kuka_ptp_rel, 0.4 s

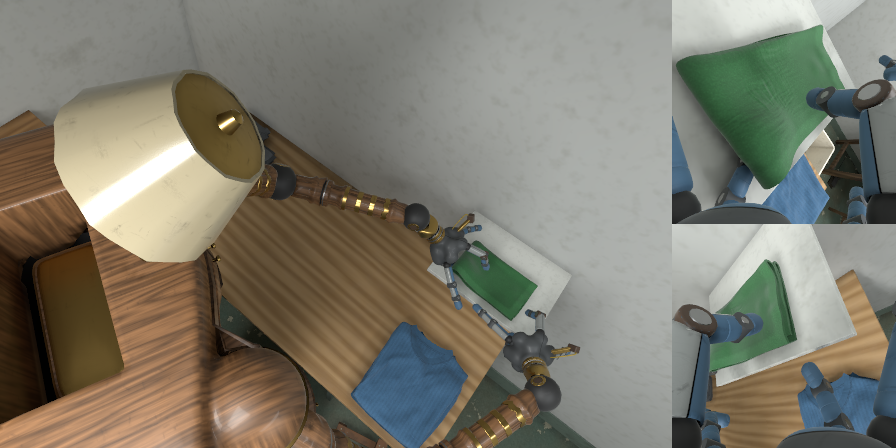R joints 54 37 -61 76 -108 58 -42, 849 -273 1225, 53 59 -60, -54 -31 -78, 70, tips 0 -45 179, 146 0 158, 0 45 179, -146 0 157. L joints 34 41 -79 82 -135 39 -6, 832 -50 1209, 55 -57 -61, 41 -45 79, 64, tips 0 47 179, 144 0 159, 0 -37 176, -145 0 158. Torso joints 762. Base. Camera 114 -362 2520, 26 42 -87, 90 -44 6

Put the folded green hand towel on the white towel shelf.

R: PTP_REL {A1 1.32, A2 -0.05, A3 -0.04, A4 0.83, A5 0.23, A6 1.06, A7 -0.26}
R: GRIP(70.8)
L: PTP_REL {A1 -0.46, A2 0.68, A3 0.13, A4 -0.49, A5 1.68, A6 -0.30, A7 -0.77}
L: GRIP(84.4)
L: SET_index({index_x 0.4, index_y 0.0, index_z -0.9})
L: SET_middle({middle_x 0.1, middle_y -7.5, middle_z 1.1})
